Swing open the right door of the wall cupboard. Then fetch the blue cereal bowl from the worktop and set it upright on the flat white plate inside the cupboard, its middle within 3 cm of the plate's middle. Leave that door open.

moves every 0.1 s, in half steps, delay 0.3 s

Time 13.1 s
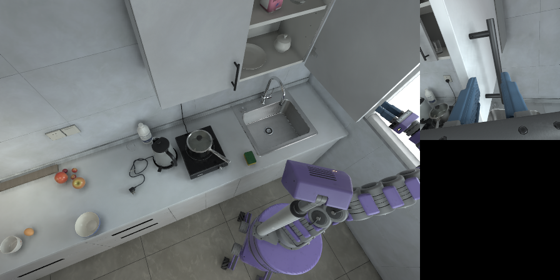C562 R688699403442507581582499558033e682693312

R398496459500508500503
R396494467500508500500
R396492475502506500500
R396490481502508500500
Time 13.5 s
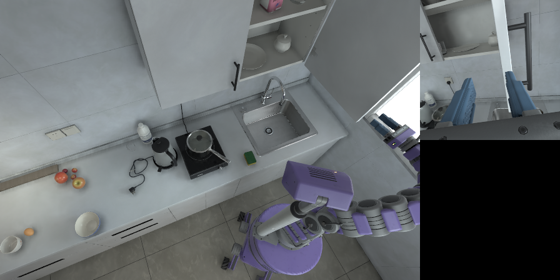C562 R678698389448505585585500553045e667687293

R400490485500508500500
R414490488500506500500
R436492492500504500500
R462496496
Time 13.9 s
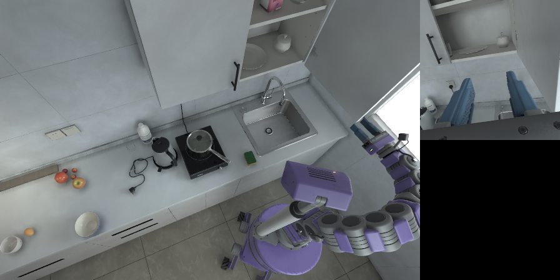C562 R652697382454503589589500546048e646683280

hold
hold
hold
hold
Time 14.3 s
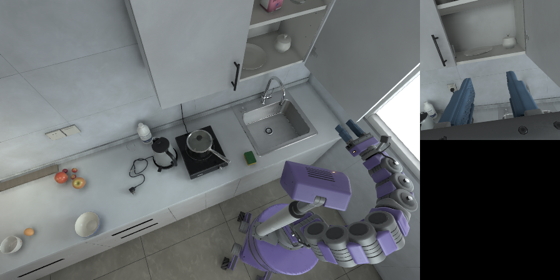C562 R637696380457503590590500543048e634683275

hold
R498498500
hold
R498498500500502500500
hold
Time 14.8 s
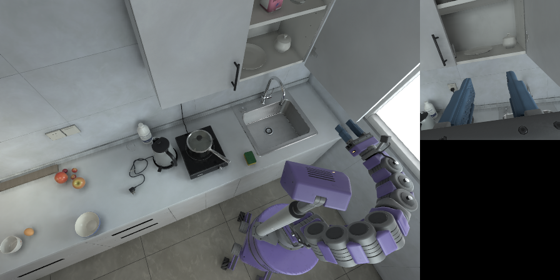C562 R638696380457503590590500543048e634683275

hold
hold
B500501502
B500505509
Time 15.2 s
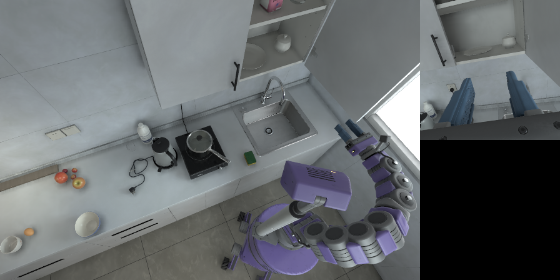C562 R637696380457503590590500543048e633683275

B500511518
B499518528
B498523538
R486496502 B498528546
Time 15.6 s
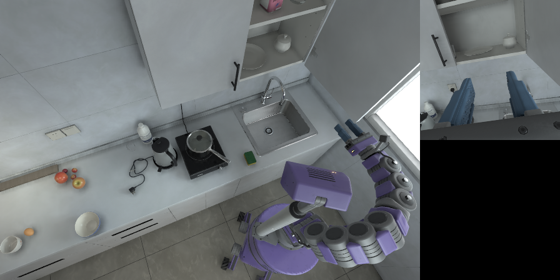C562 R637696380457503590590500543048e633683276

B498533554
B498537561
B497540567
B496543572
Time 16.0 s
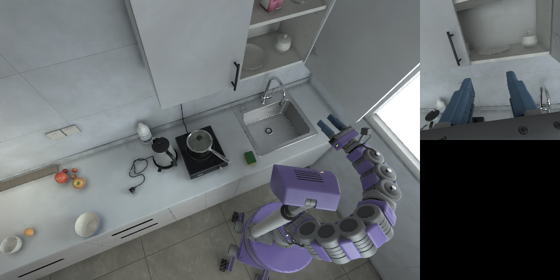C562 R616696387447503585585500553048e623683282

R498498496 B496545575
B496546577
B495547579
B495548580
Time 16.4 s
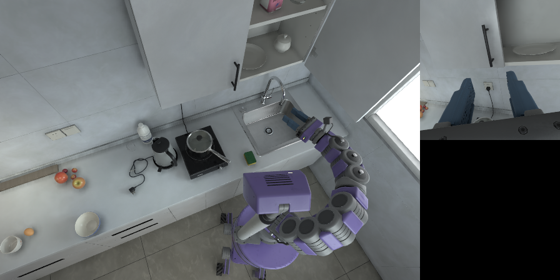C562 R577696392431503572572500569048e606683291

B496548579
B496546576
B496543573
B496540567
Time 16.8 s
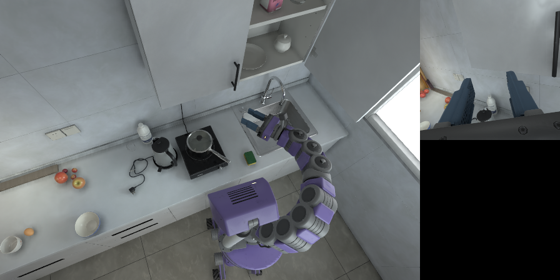C562 R532696388416503553554500584048e584683297

B497537562
B498533555
B498529548
B498524540
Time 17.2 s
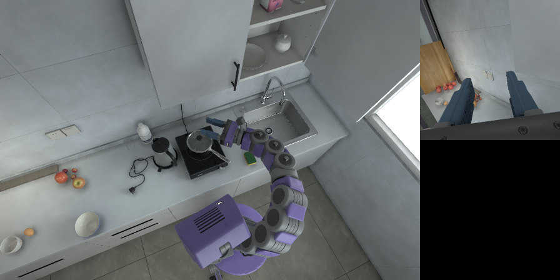C562 R490696374406503533533500594048e563683298

B499519531
B500513522
B500507512
hold
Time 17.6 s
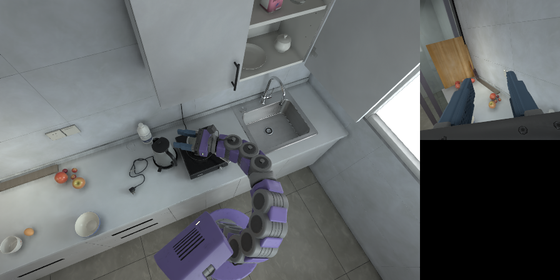C562 R465696360402503519519500598048e549683295

hold
hold
hold
hold
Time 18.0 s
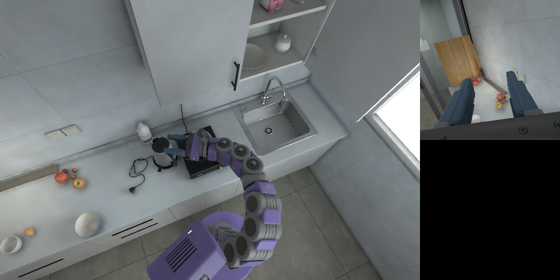C562 R458696355401503515515500599048e545683295

R476510496502498498500
R454524496502498494500
R428536496502496492500
R412544489504492490500
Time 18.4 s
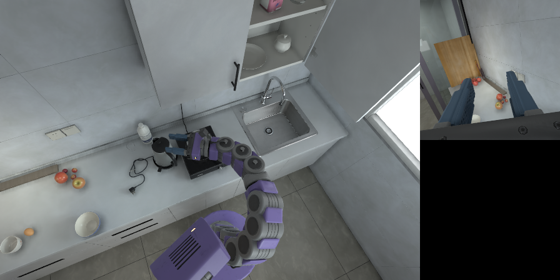C562 R459696356401503515515500599048e545683294

R404550491506492488500
R402552489506492490500
R402554487504494490500e454512556
R404554487504494488500e450514556
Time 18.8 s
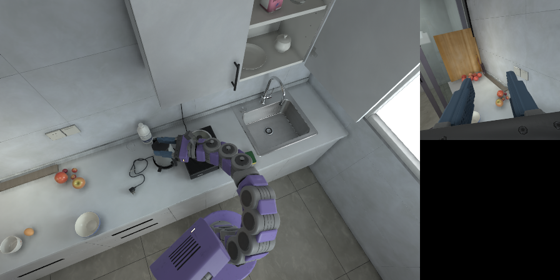C562 R445704355401508511511497599048e538683301

R406554485506494488500e442516554
R408558485506494490500e436518552
R408560483506494490500e430520552
R410560481506492490500e426524550
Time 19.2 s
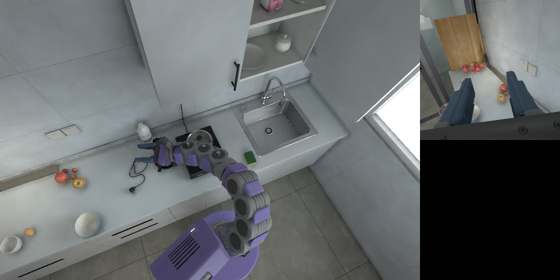C562 R423716353401516506504492600048e527685313

R412562479504492490500e424528546
R412564479504494490500e420530542
R416564480506494490500e420530536
R418564478506494490500e416534532
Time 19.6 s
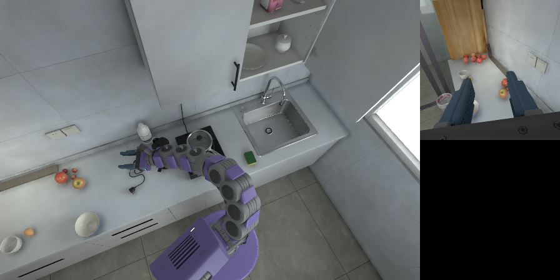C562 R402729350403524501498488599048e511689325

R420566476506494490500e416536526
R420572472506494488500e412540521
R424572472506494490500e412542515
R426572472506494490500e410544509
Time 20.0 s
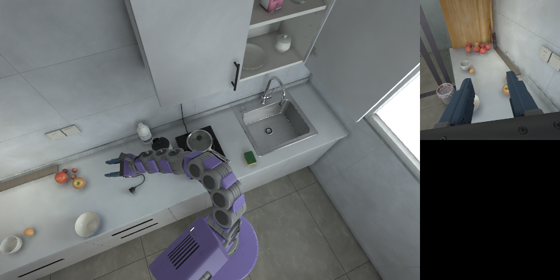C562 R383744346405531496491485598048e493696332

R430574470506492490500e410544503
R432578466504492490500
R436578466504494490500
R440580464506494490500
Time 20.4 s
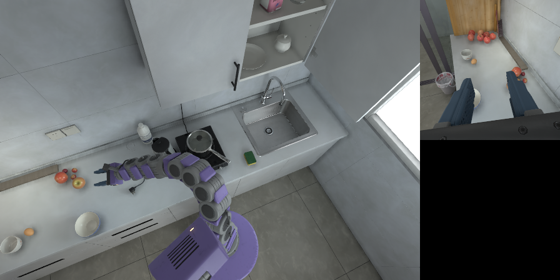C562 R365760340409540493484482597048e473704335

R444580460506494492500
R448584460504494492500
R452584460504494490500
R456588456506494490500
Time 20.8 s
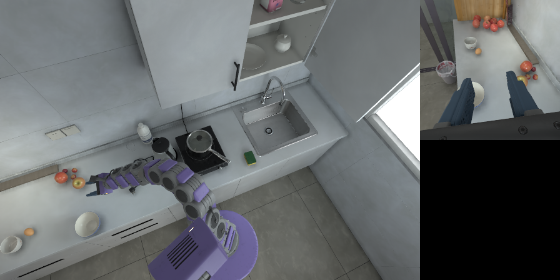C562 R350779332413548489476480595048e453713332

R460588452506492490500
R464590452506492490500
R468588452506494490500
R476592448504494490500
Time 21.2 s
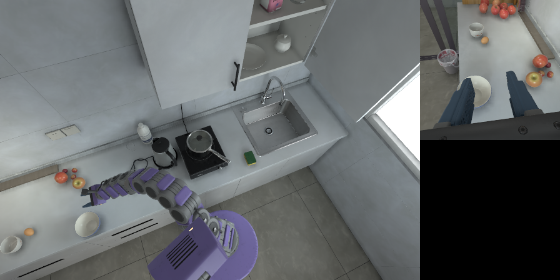C562 R338798322418555486470478593048e436725326

R480590446504494492500
R484592446506494490500
R488590442506492490500
R494594442504492490500
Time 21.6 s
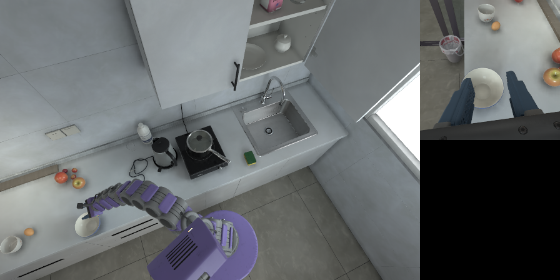C562 R331819311423562483462478590048e421738317

R496588444504494492500
R500584446504494492500
R502562458504496494500
R506544470504498494500
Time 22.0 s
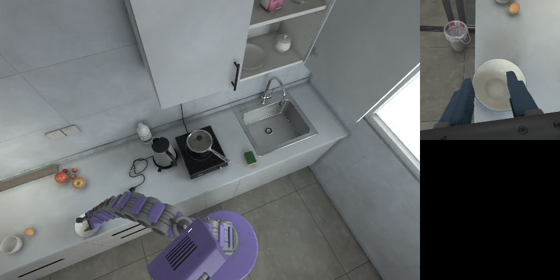C562 R327840298430569481455477586048e411751307

R506520484
R504504494
hold
hold
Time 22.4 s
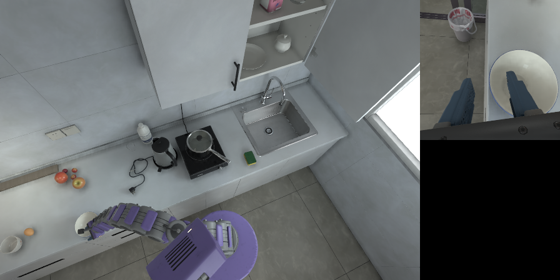C562 R327855289434573481451477584048e406762298

hold
hold
R506494500
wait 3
R504518510
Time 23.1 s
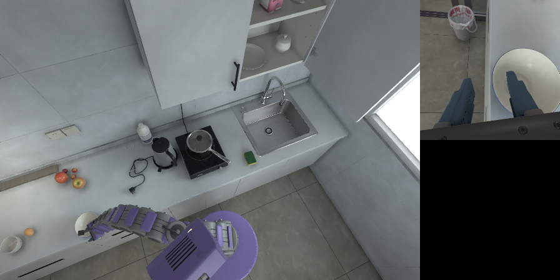C562 R327856288434573482451477584048e406763297

R500538518
R492548516
R486550506500498500495
R482548498
